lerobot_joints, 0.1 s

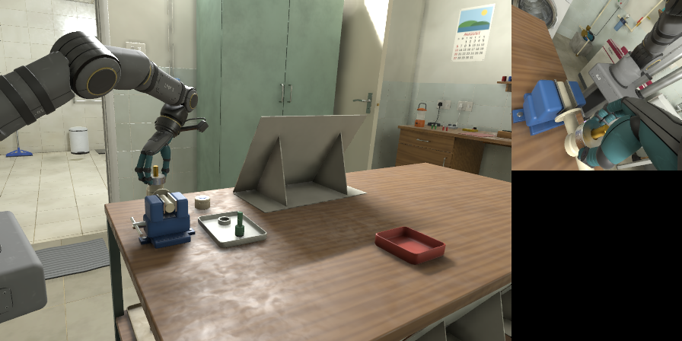R joints 10 53 45 66 -25 109 -163, 458 92 119, 0 0 -100, -96 -27 0, 36, tips 12 16 104, 20 64 105, 5 64 105. Torso joints 470. Base. Camera 92 -649 350, 66 71 -25, 74 -68 4
{"j1.pos": 10.0, "j2.pos": 53.5, "j3.pos": 44.7, "j4.pos": 65.9, "j5.pos": -25.4, "j6.pos": 109.3, "j7.pos": -163.3, "grip.pos": 45, "thumb_x.pos": 11.8, "thumb_y.pos": 15.6, "thumb_z.pos": 104.3, "index_x.pos": 20.1, "index_y.pos": 64.3, "index_z.pos": 105.3, "middle_x.pos": 4.9, "middle_y.pos": 64.2, "middle_z.pos": 105.3, "t1.pos": 470.0, "forward.pos": 0.0, "left.pos": 0.0, "turn_left.pos": 0.0}

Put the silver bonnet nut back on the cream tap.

{"j1.pos": 17.1, "j2.pos": 51.4, "j3.pos": 42.9, "j4.pos": 68.9, "j5.pos": -9.2, "j6.pos": 99.8, "j7.pos": -139.1, "grip.pos": 26, "thumb_x.pos": 15.9, "thumb_y.pos": 44.6, "thumb_z.pos": 95.2, "index_x.pos": 18.1, "index_y.pos": 47.4, "index_z.pos": 101.4, "middle_x.pos": 4.7, "middle_y.pos": 48.4, "middle_z.pos": 100.4, "t1.pos": 469.9, "forward.pos": 0.0, "left.pos": 0.0, "turn_left.pos": 0.0}
